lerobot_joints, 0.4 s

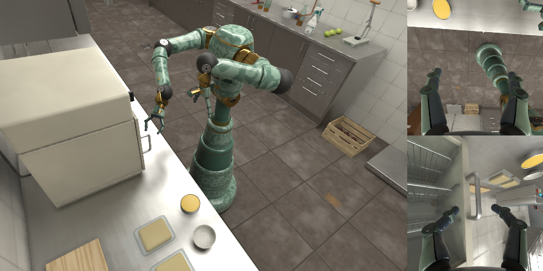R joints 91 4 -110 76 38 -30 -20, 509 150 193, 62 55 -56, -66 75 0, 42, tips 0 -27 96, 0 26 97. L joints 132 63 -114 102 -70 99 -53, 361 274 343, 0 0 -100, 0 -100 0, 83, tips 0 50 96, 0 -49 97. Torso joints 529. Camera 753 797 844, -45 -56 -70, -83 55 9
{"right_j1.pos": 91.0, "right_j2.pos": 3.9, "right_j3.pos": -110.3, "right_j4.pos": 76.3, "right_j5.pos": 38.3, "right_j6.pos": -30.3, "right_j7.pos": -19.6, "right_grip.pos": 50, "right_thumb_x.pos": 0.0, "right_thumb_y.pos": -26.5, "right_thumb_z.pos": 96.4, "right_index_x.pos": 0.0, "right_index_y.pos": 26.3, "right_index_z.pos": 96.9, "left_j1.pos": 131.7, "left_j2.pos": 63.1, "left_j3.pos": -114.0, "left_j4.pos": 101.9, "left_j5.pos": -70.5, "left_j6.pos": 98.6, "left_j7.pos": -53.4, "left_grip.pos": 100, "left_thumb_x.pos": 0.0, "left_thumb_y.pos": 49.7, "left_thumb_z.pos": 96.4, "left_index_x.pos": 0.0, "left_index_y.pos": -49.3, "left_index_z.pos": 96.7, "t1.pos": 528.8}

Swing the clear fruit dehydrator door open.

{"right_j1.pos": 89.5, "right_j2.pos": -1.2, "right_j3.pos": -111.6, "right_j4.pos": 67.5, "right_j5.pos": 41.4, "right_j6.pos": -26.8, "right_j7.pos": -22.5, "right_grip.pos": 36, "right_thumb_x.pos": 0.0, "right_thumb_y.pos": -19.6, "right_thumb_z.pos": 96.4, "right_index_x.pos": 0.0, "right_index_y.pos": 19.7, "right_index_z.pos": 97.0, "left_j1.pos": 131.7, "left_j2.pos": 63.1, "left_j3.pos": -114.0, "left_j4.pos": 101.9, "left_j5.pos": -70.5, "left_j6.pos": 98.6, "left_j7.pos": -53.5, "left_grip.pos": 74, "left_thumb_x.pos": 0.0, "left_thumb_y.pos": 35.3, "left_thumb_z.pos": 96.3, "left_index_x.pos": 0.0, "left_index_y.pos": -33.4, "left_index_z.pos": 96.8, "t1.pos": 528.8}
